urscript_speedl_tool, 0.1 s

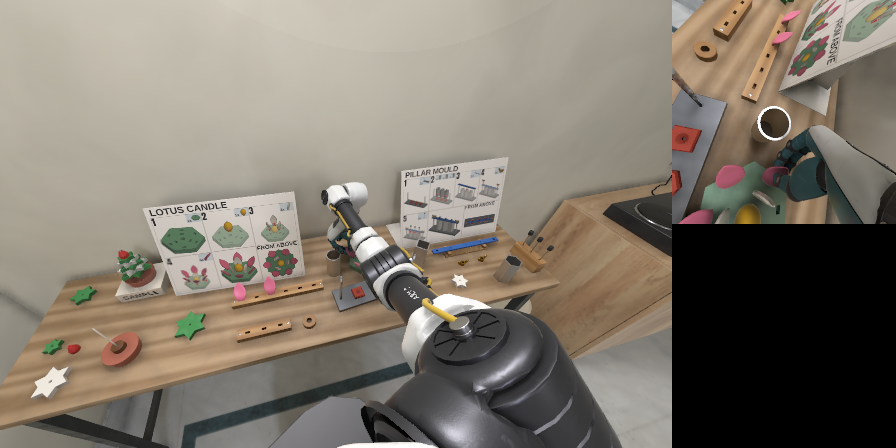R 38 669 599, 42 91 -4, -91 42 3, 1, tips 15 37 124, 24 54 125, 6 53 125, -10 43 56, -22 41 51. Base. Head -42 42. Camera 728, 0 67 74, 100 0 0

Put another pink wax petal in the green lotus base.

speedl(in_tool([0.000, 0.000, 0.000, 0.00, 0.00, 0.00]), a=5)
rq_move(246)
set_thumb([0.000, -0.022, -0.009])
set_index([0.009, 0.021, 0.000])
set_middle([0.001, 0.020, -0.010])
set_ring([0.000, 0.000, 0.000])
set_little([0.000, 0.000, 0.000])
set_base([0.000, 0.000, 0.00])
set_head([0.00, 0.00])
